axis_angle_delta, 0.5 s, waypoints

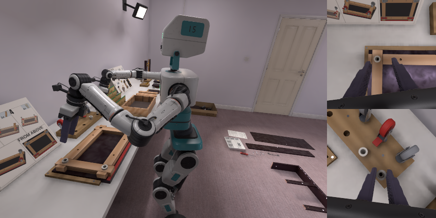R 608 -129 91, 31 18 -93, 51 -86 0, 25. L 547 380 170, 34 -1 -94, -2 -100 0, 51. Base. Camera 173 984 569, -5 -92 -39, -100 3 6

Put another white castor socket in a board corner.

right position: -14.9 13.0 1.5; rotation: -0.57 0.40 0.71 0.1; gripper: 0.0
left position: 0.0 0.0 0.0
base: 0.0 0.0 0.0
